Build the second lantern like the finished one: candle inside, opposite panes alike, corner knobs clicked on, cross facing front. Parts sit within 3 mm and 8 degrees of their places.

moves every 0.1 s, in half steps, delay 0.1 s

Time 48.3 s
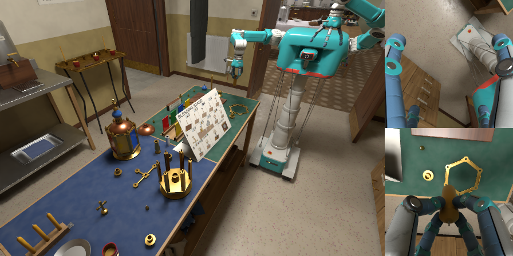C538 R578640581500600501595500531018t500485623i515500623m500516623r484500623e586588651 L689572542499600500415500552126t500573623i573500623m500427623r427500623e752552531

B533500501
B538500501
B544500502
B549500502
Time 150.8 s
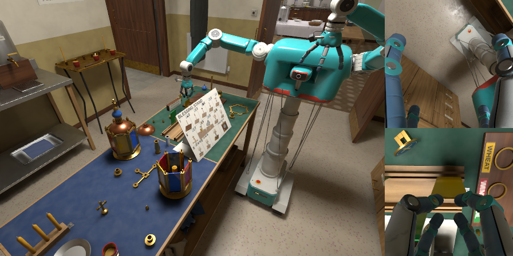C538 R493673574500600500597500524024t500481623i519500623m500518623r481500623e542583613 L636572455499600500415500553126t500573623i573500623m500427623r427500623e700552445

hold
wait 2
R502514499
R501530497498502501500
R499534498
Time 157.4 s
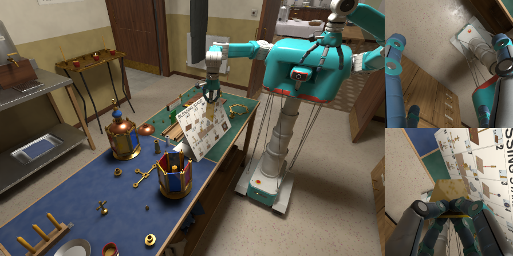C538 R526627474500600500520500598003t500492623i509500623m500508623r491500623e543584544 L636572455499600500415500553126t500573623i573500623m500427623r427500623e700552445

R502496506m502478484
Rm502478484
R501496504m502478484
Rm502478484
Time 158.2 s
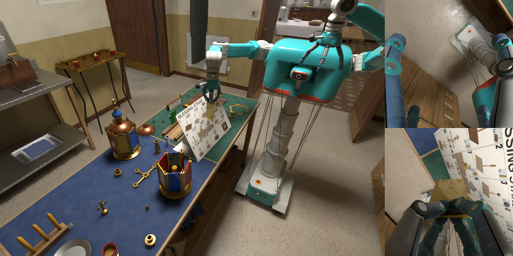C538 R526627474500600500520500598003t500492623i509500623m500508623r491500623e542584544 L636572455499600500415500553126t500573623i573500623m500427623r427500623e699552444

Rt501514491m502478484r516500490 B530500501
Rt501514491m502478484 B541500502
Rt501514491m502478484 B551500503
Rt501514491m502478484 B557500504
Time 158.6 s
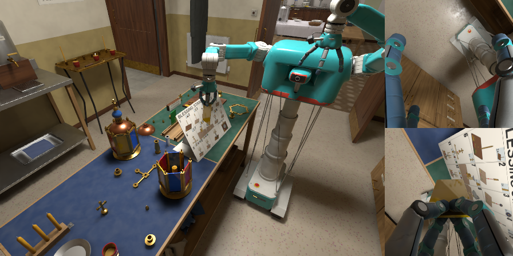C538 R518627461500600500520500598003t500492623i509500623m500508623r491500623e533584529 L628572442499600500415500553126t500573623i573500623m500427623r427500623e690552429

Rt501514491m502478484 B562501505
Rt501514491m502478484 B564501507
Rt501514491m502477484 B562501505
Rt501514491m502477484 B557501504
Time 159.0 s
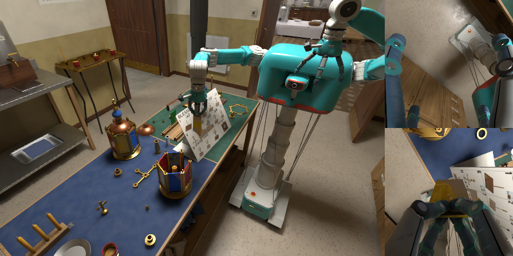C538 R506627440500600500519500598003t500492623i509500623m500508623r491500623e522584511 L616572421499600500415500552126t500573623i573500623m500427623r427500623e680552412

Rt501514491m502477484 B550502503
Rt501514491m502477484 B541502501
Rt501514491i486499492m502477484r516499490 B529502497
Rt501515491i486499492m502477484r516499490 B516502495
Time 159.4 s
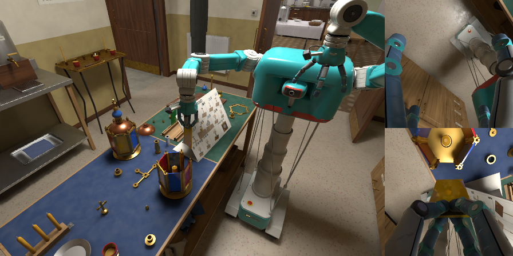C538 R496628417500600500517500598003t500492623i509500623m500508623r491500623e509584488 L606572400499600500414499551126t500573623i573500623m500427623r427500623e670552392

Rt501515491i486499492m503477484r516499490
Ri486499492m503477483r516499490
Rt501515490i486499492m503477483r516499490
Rt501515490i486499492m503477483r516499490
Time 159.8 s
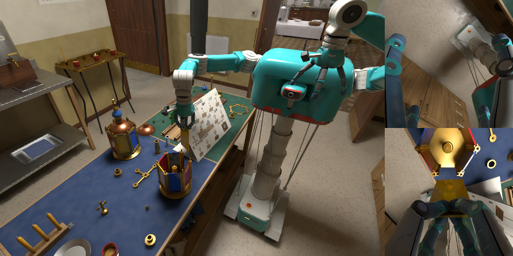C538 R494627417500600500518500598003t500492623i509500623m500508623r491500623e509584488 L604572400499600499414500551126t500573623i573500623m500427623r427500623e668552390

Rt501515490i486499492m503477483r516499490
Rt501515490i486499492m503477483r516499490
Rt501515490i486499492m503477483r516499490
Rt501515490i486499492m503477483r516499490
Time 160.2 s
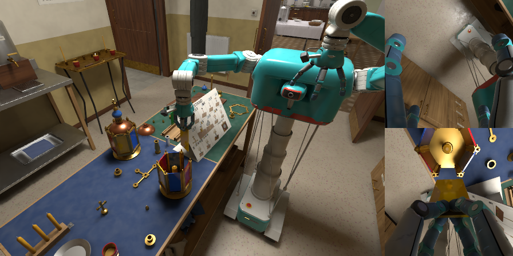C538 R494627417500600500518500598003t500492622i509500623m500508623r491500623e509584488 L604572399499600500414500551126t500573623i573500623m500427623r427500623e668552390

Rt501515490i486499492m503477483r516499490
Rt501515490i486499492m503477483r516499490
R502502499500502500500t501515490i486499492m503477483 B500500500
R503512497499504498500t501515490i486499492m503477483
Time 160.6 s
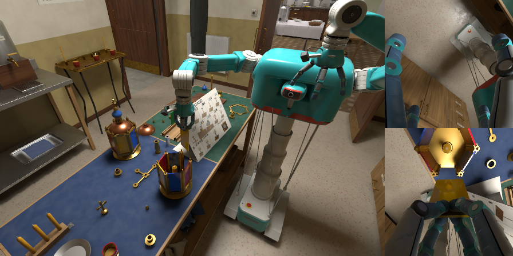C538 R494628417500600500519500598003t500492622i509500623m500508623r491500623e509584488 L604572399499600500414500551126t500573623i573500623m500427623r427500623e668552390

R502526495499504498500t501515490i486499492m503477483
R500536496499504498500t501515491m503477483r516499491
R501536497t501515491m503477483r515499491
R503528501t501515491m503477483r515499491
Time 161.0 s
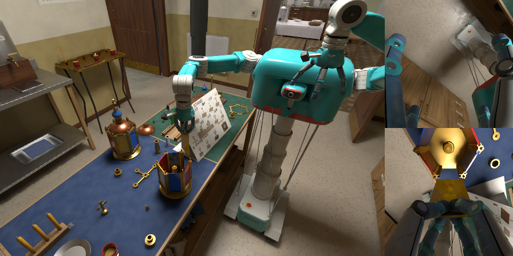C538 R494634416501600500522500598003t500492623i509500623m500508623r491500623e509588487 L604572399499600500414500551126t500573623i573500623m500427623r427500623e668552390

R503516503t501515490i486499492m503477483r515499491
Rt501515490i486499492m503477483r515499491
Rt501515490i486499492m503477483r515499491
Rt501515490i486499492m503477483r515499491
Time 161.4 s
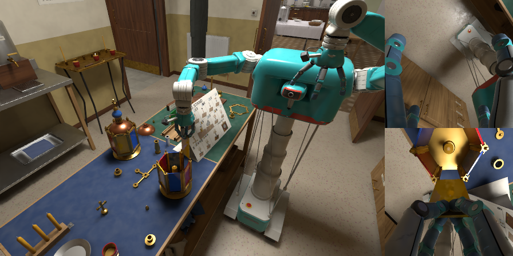C538 R494638416501600500522500598003t500492623i509500623m500508623r491500623e509589487 L604572399499600500414500551126t500573623i573500623m500427623r427500623e668552390

Rt501515490i486499492m503477483r515499491
R501496502t501515490i486499492m503477483r515499491
Rt501515490i486499492m503476483r515499491
R501502502t501515490i486499492m503476483r515499491
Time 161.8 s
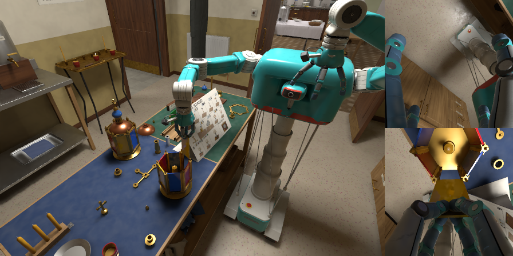C538 R494638416501600499522500598003t500492623i509500623m500508623r491500623e509589487 L604572399499600500414500551126t500573623i573500623m500427623r427500623e668552390

R503506501t501515490i486499492m503476483r515499491
R503506503t501515490i486499492m503477483r515499491
R501504504t501515490i486499492m503477483r515499491
R501504502t501515490i486499492m503476483r515499491
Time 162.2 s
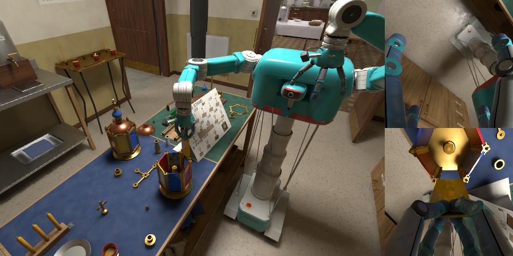C538 R494640416501600500521500598003t500492623i509500623m500508623r491500623e509590487 L604572399499600500414500551126t500573623i573500623m500427623r427500623e668552390

R501504502t501515490i486499492m503476483r515499491
R501504502t501515490i486499492m503477483r515499491
R501504502t501515490i486499492m503477483r515499491
Rt501515490i486499492m503477483r515499491
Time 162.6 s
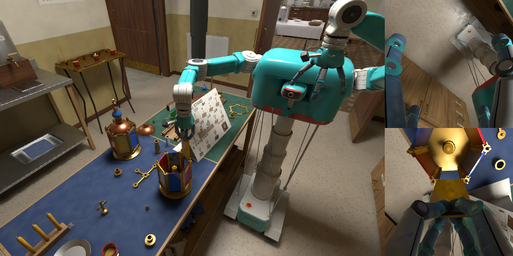C538 R494641416501600500522500598003t500492623i509500623m500508623r491500623e509591487 L604572399499600500414500551126t500573623i573500623m500427623r427500623e668552390

Rt501515490i486499492m503477483r515499491
Rt501515490i486499492m503477483r515499491
Rt501515490i486499492m503477483r515499491
Rt501515490i486499492m503477483r515499491
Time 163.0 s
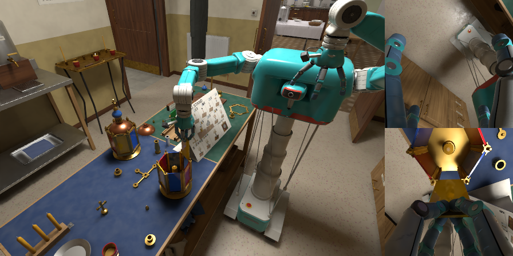C538 R494642416501600500522500598003t500492623i509500623m500508623r491500623e509591487 L604572399499600500414500551126t500573623i573500623m500427623r427500623e668552390

Rt501515490i486499492m503477483r515499491
R503496501t501515490i486499492m503477483r515499491
R502496499t501515490i486499492m503477483r515499491
Rt501515490i486499492m503477483r515499491
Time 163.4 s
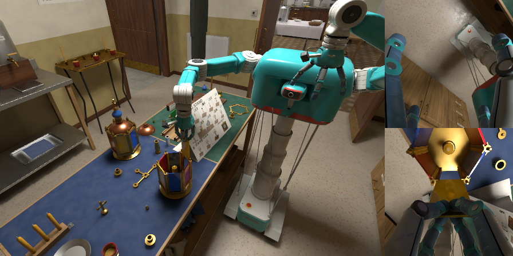C538 R494642416501600500522500598003t500492623i509500623m500508623r491500623e509591487 L604572399499600500414500551126t500573623i573500623m500427623r427500623e668552390

Rt501515490i486499492m503477483r515499492
Rt501515490i486499492m503477483r515499492
Rt501515490i486499492m503477483r515499492
R501504502t501515490i486499492m503477483r515499491
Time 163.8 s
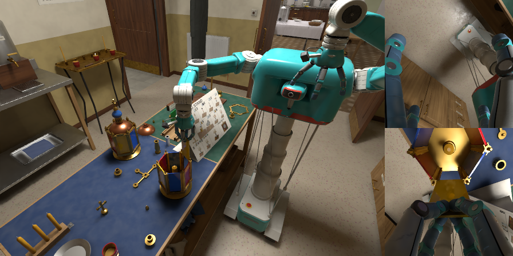C538 R494642416501600500522500598003t500492623i509500623m500508623r491500623e509591487 L604572399499600500414500551126t500573623i573500623m500427623r427500623e668552390

R501518504498500501500t501515490i486499492m503477483r515499491
R501538504t501515490i486499492m503477483r515499491
R501556502t501515490i486499492m503477483r515499491
R502568499t501515490i486499492m503477483r515499491
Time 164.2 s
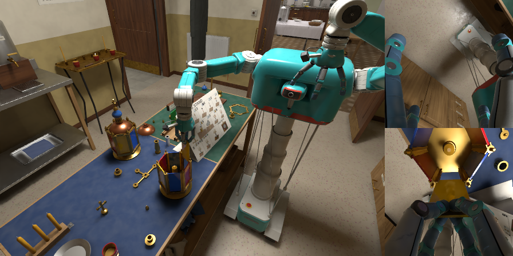C538 R494648416501600499522501598003t500492623i509500623m500508623r491500623e508595488 L604572399499600500414500551126t500573623i573500623m500427623r427500623e668552390

R503574501t501516490i486499492m503477483r515499491
R501570502498500501500t501516490i486499492m503477483r515499491
R501558502t501516490i486499492m503477483r515499491
R503544501t501516490i486499492m503477483r514499492
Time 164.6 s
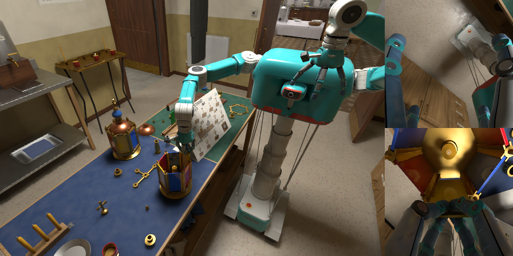C538 R494664416501600499522501598003t500492623i509500623m500508623r491500623e509602487 L604572399499600500414500551126t500573623i573500623m500427623r427500623e668552390

R502528499t501516490i486499492m503477483r514499492
R502516499t501516490i486499492m503477483r514499492
R502512499t501515490i486499492m503476483r514499492
R502510499t501516490i486499492m503476483r514499492
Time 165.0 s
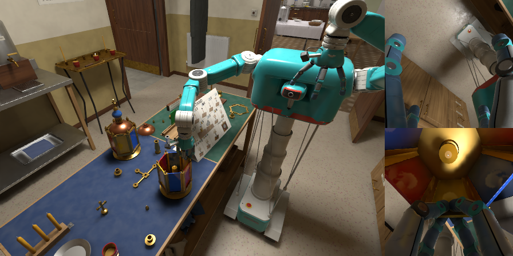C538 R494670416501600498522502598003t500492623i509500623m500508623r491500623e510605487 L604572399499600500414500551126t500573623i573500623m500427623r427500623e668552390

Rt501516490i486499492m503476483r514499492
Rt501515490m503476483r514499492
Rt501516490m503477483r514499492
Rt501516490m503476483r514499492
Rt501508495i492500496m502487492r507499496
Rt500499500i499500500m500499500r501500500
R502498499t500498500i501500500m500501500r499500500
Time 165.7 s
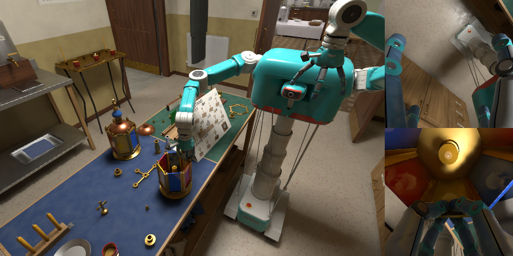C538 R494671416501600498522502598004t500491623i509500623m500509623r490500623e510605487 L604572400499600500414500551126t500573623i573500623m500427623r427500623e668552390

Rt500497500i503500500m500502500r497500500
Rt500497499i504500499m500503499r496500499
Rt500492500i508500500m500508500r492500500
R501492502i508500500m500509500r491500500
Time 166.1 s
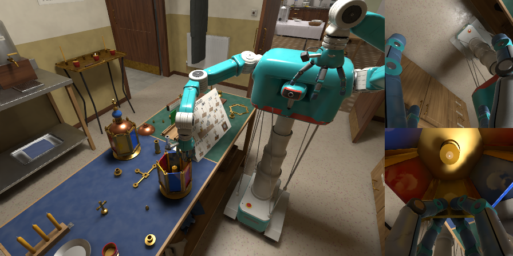C538 R494672415501600498522502598013t500487622i513500623m500513623r486500623e510605486 L604572399499600500414500551126t500573623i573500623m500427623r427500623e668552390

R501480504i505500500m500507500r494500500
R501462502m500503500r498500500
R501446502i501500500
R511444513503502501500
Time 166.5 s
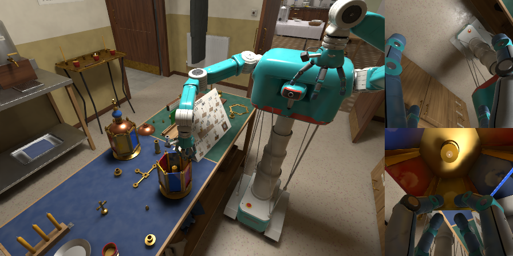C538 R495665415501600498522502598024t500482623i518500623m500519623r481500623e509602487 L604572399499600500414500551126t500573623i573500623m500427623r427500623e668552390

R529450532505504502500
R549468550510506505500
R560484562513508506500
R564498565513508506500
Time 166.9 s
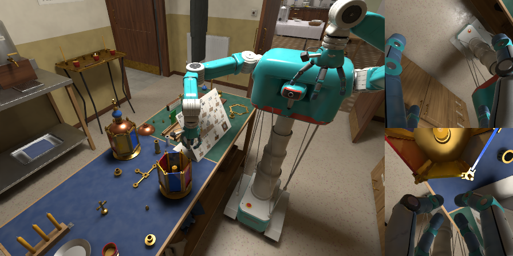C538 R504658425497600505526496597024t500482623i519500623m500519623r481500623e505597495 L604572399499600500414500551126t500573623i573500623m500427623r427500623e668552390

R560504562511508506500
R550504552510506505500
R535502536507504502500
R521500522504502500500
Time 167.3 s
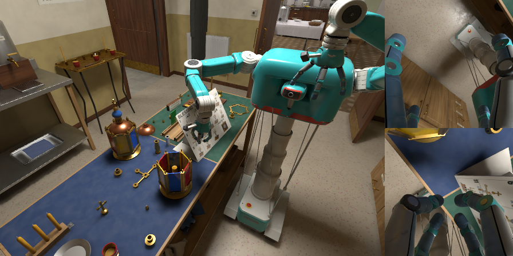C538 R513659436494599511530491595024t500482623i519500623m500519623r481500623e503596500 L604572399499600500414500551126t500573623i573500623m500427623r427500623e668552390

R510498509
hold
hold
hold
